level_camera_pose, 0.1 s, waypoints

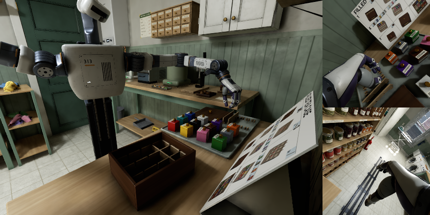R -496 21 319, 0 100 0, -57 0 -82, 96, tips 15 -12 123, 21 106 124, 4 106 125, -13 107 122, -28 104 102. L 357 248 758, 0 100 -1, -51 1 86, 15, tips 15 -32 124, 24 -62 125, 6 -62 125, -10 -40 66, -22 -39 60. Base. Camera 376, 0 32 95, 100 1 0
R376505330500600500443500418096t500500500i500500500m500500500r500500500l500500500 L589562440500600499449501586015t500500500i500500500m500500500r500500500l500500500 B500500500

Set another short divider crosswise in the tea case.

L603569451500600499431500573015m500501500
